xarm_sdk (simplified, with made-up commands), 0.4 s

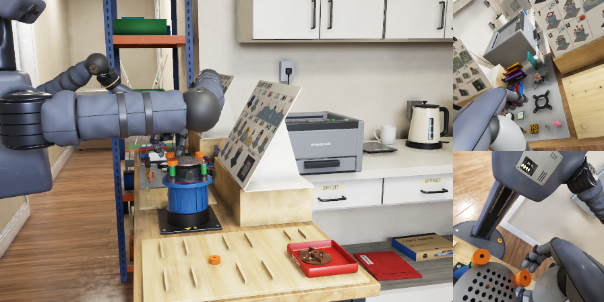R 452 -27 194, -3 2 -100, -89 45 4, 30, tips 16 24 124, 24 70 125, 7 70 126, -10 40 66, -21 39 60. L 472 305 240, 0 0 -100, -100 0 0, 96, tips 15 12 123, 21 -106 124, 4 -106 125, -13 -107 122, -28 -104 102. Base. Camera -62 -1149 446, 52 83 -20, 85 -53 -1
right.set_servo_cartesian([451.6, -26.8, 194.0, 177.6, 0.4, -117.1])
right.set_gripper_position(268)
right.move_thumb(15.5, 24.3, 124.2)
right.move_index(23.5, 69.6, 125.5)
right.move_middle(6.6, 69.6, 125.5)
right.move_ring(-9.6, 40.4, 66.2)
right.move_little(-21.4, 39.3, 59.6)
left.set_servo_cartesian([471.7, 304.8, 239.8, 180.0, 0.1, -90.0])
left.set_gripper_position(850)
left.move_thumb(15.1, 12.0, 123.1)
left.move_index(21.1, -105.7, 124.2)
left.move_middle(4.0, -106.2, 125.3)
left.move_ring(-12.5, -106.9, 121.5)
left.move_little(-28.1, -104.4, 102.2)
base.move(0.0, 0.0, 0.0)

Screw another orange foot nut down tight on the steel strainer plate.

right.set_servo_cartesian([451.2, -26.1, 193.6, 178.1, -0.3, -63.8])
right.set_gripper_position(266)
right.move_thumb(15.4, 24.3, 124.2)
right.move_middle(6.6, 69.5, 125.5)
right.move_ring(-9.6, 40.4, 66.3)
right.move_little(-21.2, 39.3, 59.7)
left.set_servo_cartesian([471.5, 305.2, 239.8, 180.0, 0.0, -90.0])
base.move(0.0, 0.2, 0.0)
